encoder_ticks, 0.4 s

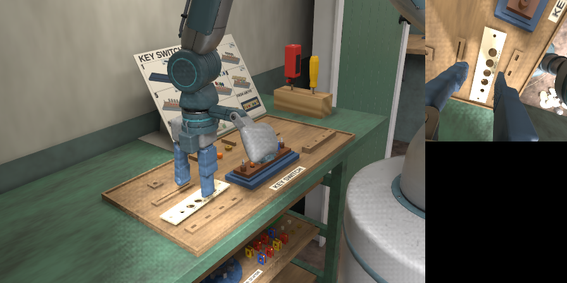R joints -37 32 127 -2 22 -78, 369 254 55, 0 -1 -100, -89 -45 0, 54. Torso joints 219. Camera -243 485 442, 85 -35 -40, -41 -91 -6
1624,2411,3490,2026,2293,1161,54,219

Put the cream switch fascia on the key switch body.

1623,2424,3489,2037,2279,1152,54,219
